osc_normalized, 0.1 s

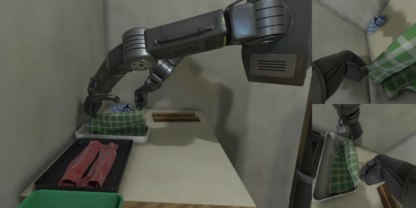R 533 73 127, 5 -1 -100, 99 -13 5, 0, tips 14 37 103, 17 48 106, 3 44 104, -11 41 103, -23 42 92. L 717 177 84, 31 9 -95, -72 68 -17, 0, tips 14 -38 102, 18 -49 105, 4 -47 104, -11 -45 102, -23 -47 92. Base. Camera -30 826 373, 53 -82 -24, -84 -55 2

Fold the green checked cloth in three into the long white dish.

[-0.017, 0.024, -0.024, 0.000, 0.000, 0.000, 1.00, 0.000, 0.000, 0.000, 0.000, 0.000, 0.000, 0.000, 0.000, 0.000, 0.000, 0.000, 0.000, 0.000, 0.000, 0.000, -0.016, 0.025, -0.024, 0.000, 0.000, 0.000, 1.00, 0.000, 0.000, 0.000, 0.000, 0.000, 0.000, 0.000, 0.000, 0.000, 0.000, 0.000, 0.000, 0.000, 0.000, 0.000, 0.000, 0.000, 0.000]
